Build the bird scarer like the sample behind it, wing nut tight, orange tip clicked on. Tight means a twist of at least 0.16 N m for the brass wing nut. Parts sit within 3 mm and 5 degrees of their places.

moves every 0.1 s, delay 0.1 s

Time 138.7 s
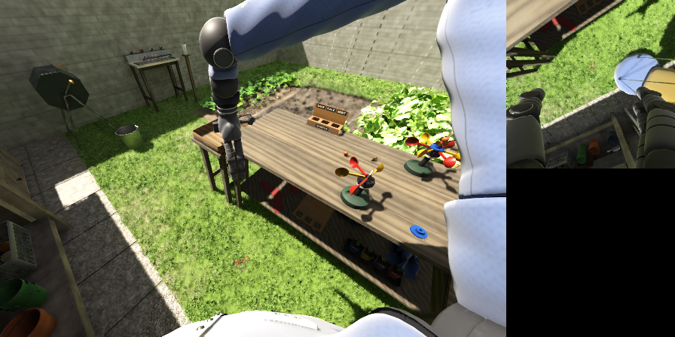C544 R481611369500600500529500404152t500408677i515589678m485590678e583488355

R482558497t500510499i500489499m500490499e476536522
R482559496t500508500i500489500m500490500e475539521
R482560496t500507500i500488500m500489500e475542520
R482560497t500506500i500488500m500489500e476544519
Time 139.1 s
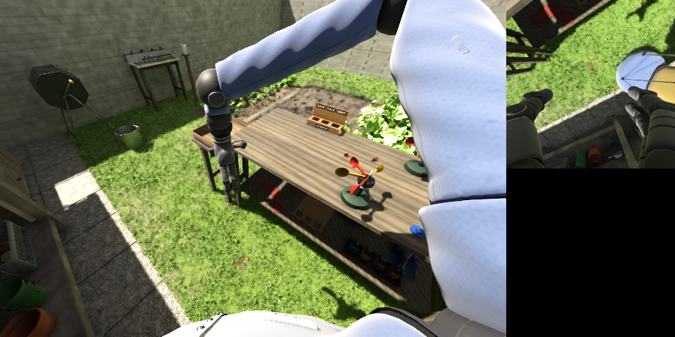C544 R474636368501600500530499404129t500423677i515573678m485575678e572503364

R481560497t500506500i500488500m500489500e474545517
R482560498t500507500i500488500m500489500e475546515
R482560497t500508500i500488500m500489500e473545512
R482560497t500509500i500488500m500489500
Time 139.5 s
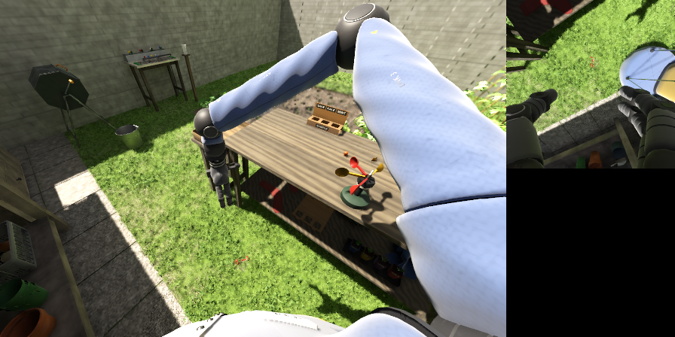C544 R466662367501600499530499404106t500431677i515558678m485561678e559522371

R482559498t500509500i500488494m500489499
R482560498t500509500i500488489m500488494
R483561497t500509500i500487484m500488489e475549504
R484561497t500509500i500489488m500487484e474547501
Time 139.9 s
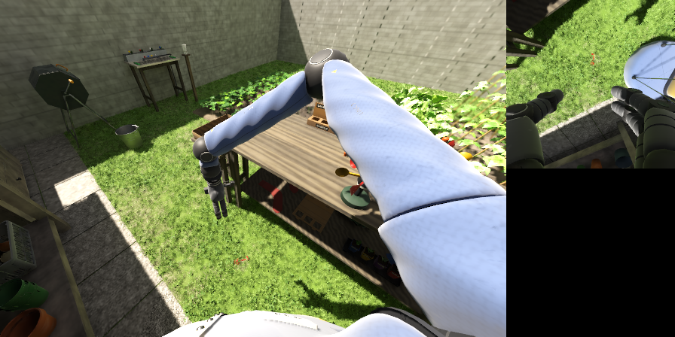C544 R458689366500600499530499404080t500442677i515542672m485547677e548542375

R487561498t500511495i500490493m500489488
R490562498t500512490i500492498m500490493
R493561499t500512485i500494499m500492497
R496562498501499500500t500512486m500494499e485548494
